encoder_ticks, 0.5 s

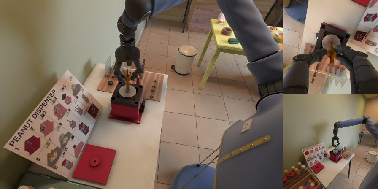R joints 130 24 -112 104 -77 33 135, 716 -60 257, 0 0 -100, 84 54 0, 23, tips 0 -23 176, 15 22 178, -15 23 178. Torso joints 497. Base. Camera 402 451 788, 28 -61 -74, -89 -46 5
3524,2320,773,3236,1176,2427,3580,23,0,-23,176,15,22,178,-15,23,178,497,0,0,2048

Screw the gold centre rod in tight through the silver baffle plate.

3564,2306,714,3240,1234,2450,2958,25,0,-24,176,15,22,178,-15,22,178,496,0,0,2048
